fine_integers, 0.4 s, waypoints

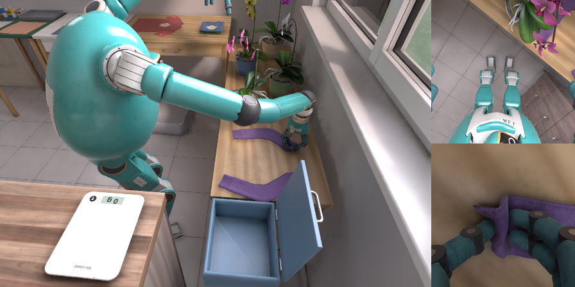R 589 -383 738, 0 2 -100, -39 92 1, 12, tips 0 -16 145, 12 13 146, -12 13 146. L 439 -9 1221, 0 0 -100, 0 -100 0, 126, tips 0 75 145, 12 -74 147, -12 -74 147. Base. Camera -74 -920 1505, 35 64 -69, 87 -49 -1
58911,-38273,73754,-6171,30787,240,1220,0,-1592,14543,1152,1328,14616,-1151,1347,14618,43925,-936,122066,31413,0,29,12610,0,7513,14545,1151,-7404,14656,-1151,-7404,14655,0,0,0

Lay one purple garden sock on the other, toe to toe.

58579,-37797,73560,-6176,30812,271,0,0,-778,14549,1152,654,14625,-1152,676,14628,43972,-952,122041,31415,0,21,12610,0,7513,14545,1152,-7404,14656,-1151,-7404,14655,7,-2,1
